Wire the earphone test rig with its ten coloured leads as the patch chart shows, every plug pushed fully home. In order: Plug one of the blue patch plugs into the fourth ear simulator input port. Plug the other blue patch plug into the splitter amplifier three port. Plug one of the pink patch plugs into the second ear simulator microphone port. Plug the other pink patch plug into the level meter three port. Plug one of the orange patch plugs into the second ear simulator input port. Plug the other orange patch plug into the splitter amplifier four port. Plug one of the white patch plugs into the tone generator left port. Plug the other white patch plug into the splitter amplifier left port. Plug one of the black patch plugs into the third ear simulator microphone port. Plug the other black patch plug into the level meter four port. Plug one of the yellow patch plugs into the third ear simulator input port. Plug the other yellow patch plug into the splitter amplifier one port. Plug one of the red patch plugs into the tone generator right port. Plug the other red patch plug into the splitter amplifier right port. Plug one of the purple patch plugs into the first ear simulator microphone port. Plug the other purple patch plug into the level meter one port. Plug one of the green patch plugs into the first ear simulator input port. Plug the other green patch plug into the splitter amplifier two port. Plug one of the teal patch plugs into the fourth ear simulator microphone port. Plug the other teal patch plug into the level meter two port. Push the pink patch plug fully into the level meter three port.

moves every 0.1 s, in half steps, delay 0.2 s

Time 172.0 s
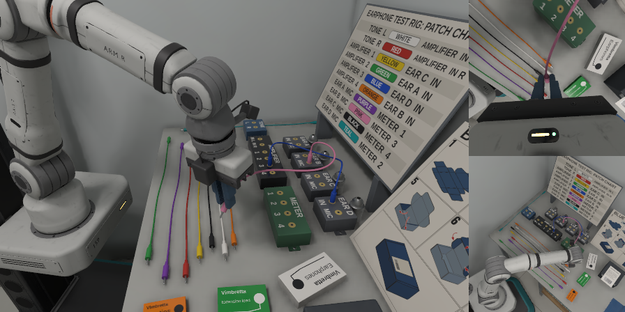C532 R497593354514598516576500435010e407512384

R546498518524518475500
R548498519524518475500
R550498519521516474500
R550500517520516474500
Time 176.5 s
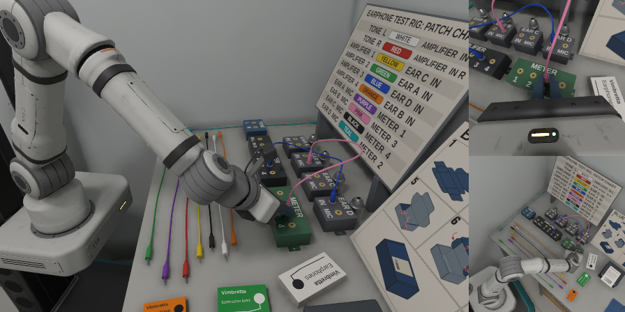C532 R527610366566564538550500414010e419519377

hold
hold
R484484493498502502500
R469472486499506504500
R464470494496514511500
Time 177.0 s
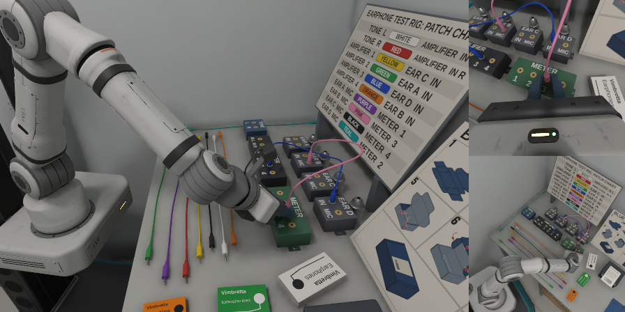C532 R526610366566565538550500414020e418518378

R469482510492522520500
R471492530490528522500
R471498538490528524500
R472502544493528526500
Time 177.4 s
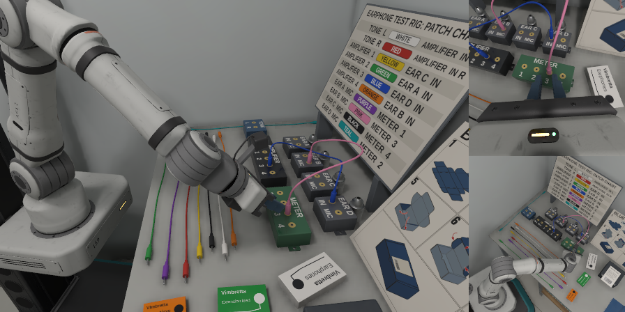C532 R519605366563573527539500408020e409512385

R472502546493530526500
R472500546495530525500
R472500544497528525500
R471502542499530525500
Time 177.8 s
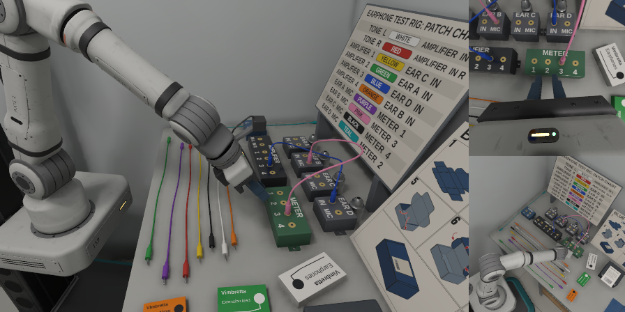C532 R514605374554583512521500402020e404510391

R472500544499530525500
R472500544501530526500
R474502544501530526500
R472502544503530526500
